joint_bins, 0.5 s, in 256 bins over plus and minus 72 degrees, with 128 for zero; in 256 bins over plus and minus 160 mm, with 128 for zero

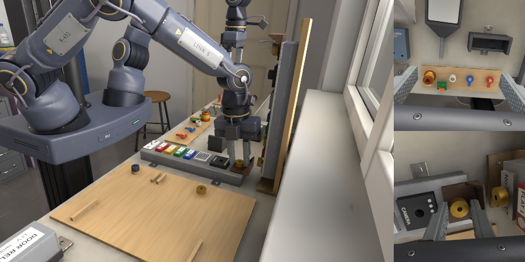R joints -15 61 8 74 -39 50 -42, 581 -16 809, 15 0 -99, 99 -6 15, 29. L joints -10 19 -8 93 -19 71 10, 461 245 1003, 0 0 -100, 0 -100 0, 110. Torso joints 473. Base. Camera 721 -601 1149, -38 83 -40, 90 43 3

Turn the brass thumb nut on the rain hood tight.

132 128 134 128 122 130 96 40 128 128 128 128 128 128 128 255 128 128 128 128
